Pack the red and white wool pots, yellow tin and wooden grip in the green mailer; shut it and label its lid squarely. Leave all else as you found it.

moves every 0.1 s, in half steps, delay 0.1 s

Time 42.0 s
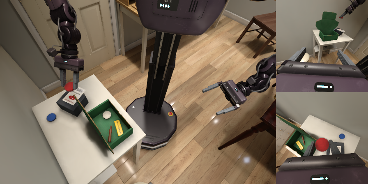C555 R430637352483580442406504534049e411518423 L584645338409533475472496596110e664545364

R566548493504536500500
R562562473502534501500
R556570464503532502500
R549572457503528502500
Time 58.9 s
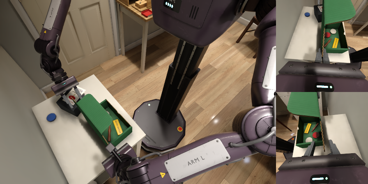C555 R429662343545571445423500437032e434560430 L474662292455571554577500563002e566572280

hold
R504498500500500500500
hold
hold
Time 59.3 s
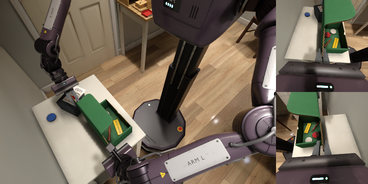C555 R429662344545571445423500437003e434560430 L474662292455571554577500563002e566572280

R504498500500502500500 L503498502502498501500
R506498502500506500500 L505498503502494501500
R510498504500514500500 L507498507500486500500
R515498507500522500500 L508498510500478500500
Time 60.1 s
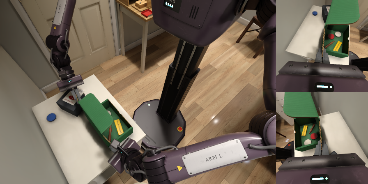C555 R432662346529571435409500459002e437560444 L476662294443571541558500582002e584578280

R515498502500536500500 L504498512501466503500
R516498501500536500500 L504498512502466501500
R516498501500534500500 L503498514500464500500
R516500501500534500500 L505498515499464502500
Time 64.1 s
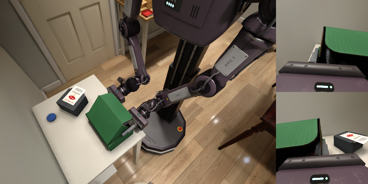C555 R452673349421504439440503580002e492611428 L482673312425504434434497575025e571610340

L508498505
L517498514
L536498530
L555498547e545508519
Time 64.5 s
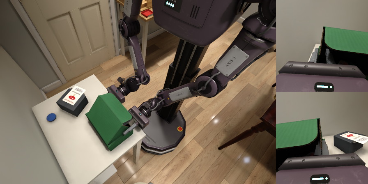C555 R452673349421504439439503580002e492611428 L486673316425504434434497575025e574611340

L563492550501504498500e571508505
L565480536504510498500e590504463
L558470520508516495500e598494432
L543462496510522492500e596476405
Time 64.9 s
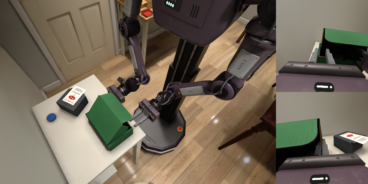C555 R452673349421504439440503580002e492611428 L500669324421508440439496579025e593611334

L527454477513528491500e591458387
L519450470515532491500e580442382
L519450470515532491500
L517452473515532488500
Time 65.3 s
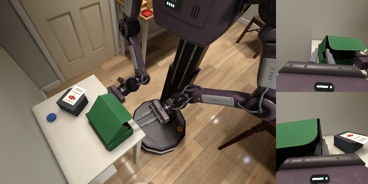C555 R452673348421504439439503580002e492611428 L505659318411520460458491590025e611599308

L510456478515532488540
L496464483517530487540
L480470490519528486540
L464478496520526484540
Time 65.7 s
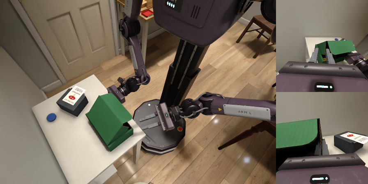C555 R452673348421504439439503580002e492611428 L504651313407534485478482596033e618582292

L451488502520526480540
L440494509521524478540
L434500515521522478540
L430502517521522478540
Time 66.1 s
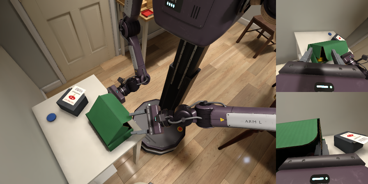C555 R452673348421504439439503580002e492611428 L491649314413548508491469595079e611576284

L430502517521522478529
L431502515520522477500
L433502516520522477500
L434500515521522478500
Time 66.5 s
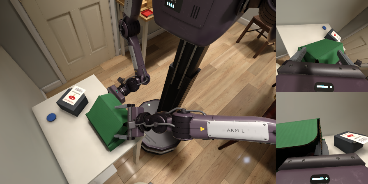C555 R452673348421504439439503579002e492611428 L475650317425559530500455589108e594577280

L434500515522522476500
L431502515520520477500
L433512516520520477500
L443538516517518480500
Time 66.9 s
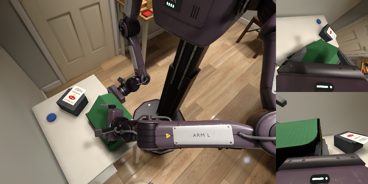C555 R452673348421504439439503580002e492611428 L459651320443564551504440580108e569576282

L456562513514514485500e382498548
L479576508508508491500
L497576501
L508562503
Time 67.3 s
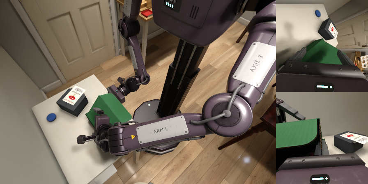C555 R452673349421503439439503579002e492611428 L453667323452564560505434575108e550578293

L508536503
L504516500
L503504499
hold
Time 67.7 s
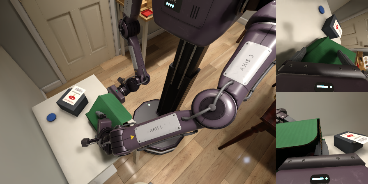C555 R452673348421503439439503580002e492611428 L454672323451564559505434575108e548580296

hold
R502500501500500500523
hold
hold
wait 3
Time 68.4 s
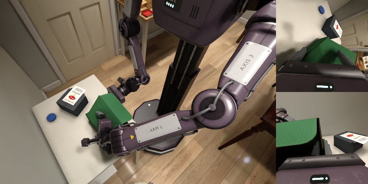C555 R452673349421504439439503579025e492611428 L454672323451564559505434575108e548580296

R503496502
R512496508
R523498517e520502513
R540498530e538502529
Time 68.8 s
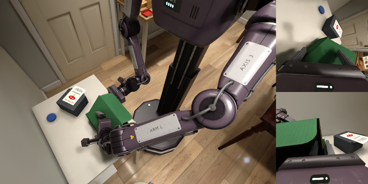C555 R453673350421504439439503579025e494611430 L454672322451564559505434575108e548580296

R557496544e546498543
R567492552504496498500e538490562
R567490552509490494500e525480580
R548488540513484491500e493470586
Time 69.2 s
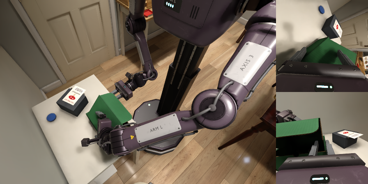C555 R466672359422507438438502578025e502608444 L454672322451564559505434575108e548580296

R528486527515478488500e462462582
R520486520517476485500e441456574
R523486520519474486540e434454562
R525482516520476487540
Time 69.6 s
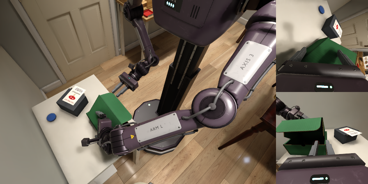C555 R473669365435522428426500567025e491599461 L454672323451564559505434575108e548580296

R526474512521478485540
R524462499522482483540
R523452486525486483540
R522444476527488484538
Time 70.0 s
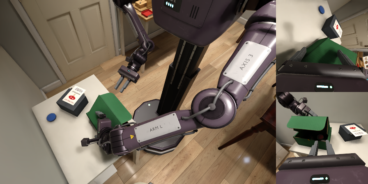C555 R477663367450543425416499555039e478588469 L454672323451564559505434575108e548580296

R520444465527490484500
R512450448525496483500
R505460432524500485500
R501472427523504486500
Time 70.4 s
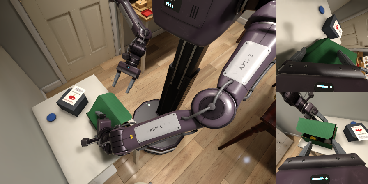C555 R480651357461563433414500550070e473588466 L454672323451564559505434575108e548580296

R496480431519506489500
R497488448512506493500e504538448
R498494470507504497500e494522461
R500498488e494508480
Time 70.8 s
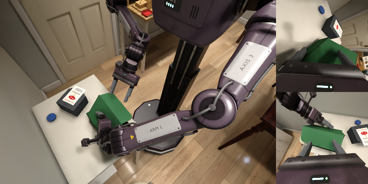C555 R479648343464573443416500554070e474597455 L454672322451564559505434575108e548580296

hold
hold
R502498501500500500500
hold
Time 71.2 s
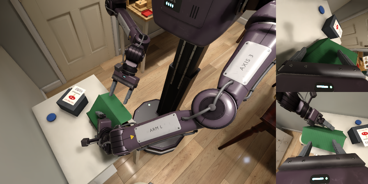C555 R479648343464574443416500554070e474597455 L454672323451564559505434575108e548580296

R503498499
R504500500500502500500
R504504498500506500500
R503510495500510500500e502514475
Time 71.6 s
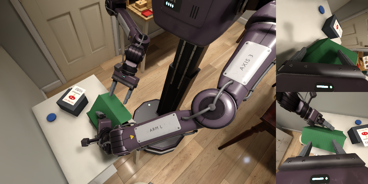C555 R479648343463574444416500555070e475598454 L454672323451564559505434575108e548580296

R504520490500516500500e502522456
R504528486500522500500e508530443
R506524487500518500500e509524449
R503516492500514500500e506516464
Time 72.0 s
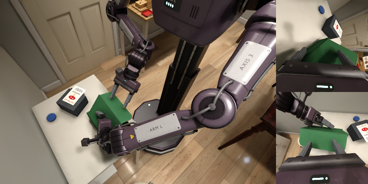C555 R479653340456574449424500565070e476603444 L454672323451564559505434575108e548580296

R499524494499516502500e515516469
R496534495498518503500 L505498503
R496532495496518507500 L507500504500502500500
R498528496493516507500 L510502506499506502500
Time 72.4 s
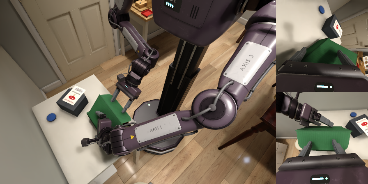C555 R478659338449572454433500574070e481606437 L454672323451564559505434575108e549580296

R498526499492510509500e529512492 L511502509497508505500
R502528501492504509500e526508500 L510502511493510507500
R502526504493502507500 L509504513491512511500
R502524504494500506500 L509506513491512511500
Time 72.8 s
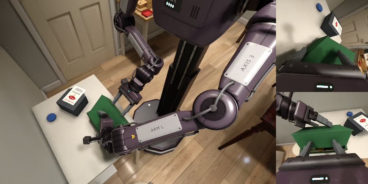C555 R478665338441566454438499579070e487608436 L456673324452564560513437577108e549580295

R503524502494500506500 L511510512491512511500
R505522503495500504500 L512510508490514512500
R508522505498498503500 L515510507487516513500
R510522506 L516508508486518515500
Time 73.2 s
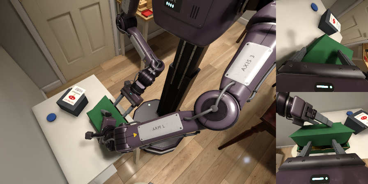C555 R479671339438562452439500579070e489609436 L457674326452563561526444579108e550580294

R511520509 L516510508484520518500
R512516510498500499460 L516512508483522520500
R511508512496502500500 L516512508483524520500
R508498517493502500500 L515514507483524520500
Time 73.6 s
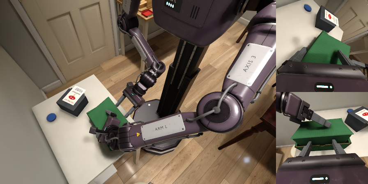C555 R482675341438561451439500579070e490609436 L459676327452564560545459579108e551580293

R511492531488504497500 L513516506483522520500
R515488543482506495500 L513516506484522518500
R520486546479506496500e505488544 L509514508485520516500
R519484545479506496500e516486546 L505512508489514514500
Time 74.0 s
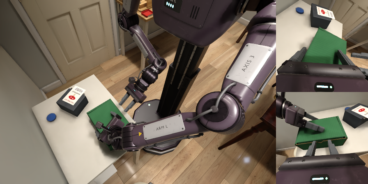C555 R484673348437557447442511581030e491607444 L461678328453563561563476574109e551580293

R513488535485506498500e517490537 L507518504490508508500
R507494519491504499500e514494523 L508520503491506504500
R503498507 L507522500
R501500503498500499500
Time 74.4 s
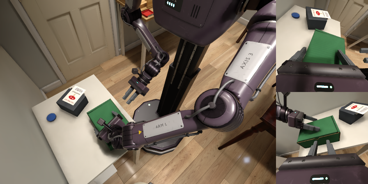C555 R487671355437553444445520581030e494605450 L461678329453562563569481570109e550579294

R500500500
hold
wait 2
R499500502
hold
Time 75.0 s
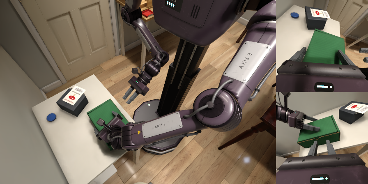C555 R487671355437553443445520581030e494605450 L461678329454562563569480570109e549580294

hold
hold
L508512498
L509502501489502502500
L508494503
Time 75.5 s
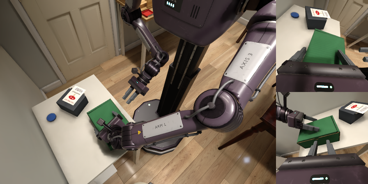C555 R486671355437553443445520581030e494605450 L462678329454563563569482570109e550579293

L506488502
L503488502
L502492501499500502500
hold
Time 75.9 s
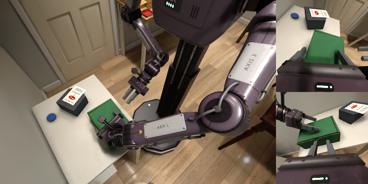C555 R487671355437553443445520581030e494605450 L462676330454564561570484570108e552577291

hold
hold
hold
L500500500
L499500502
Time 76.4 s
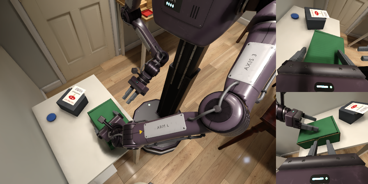C555 R486671355437553443445520581030e494605450 L462676329454564561570484570108e551577291

hold
hold
hold
L505508503
L510518504500498500500
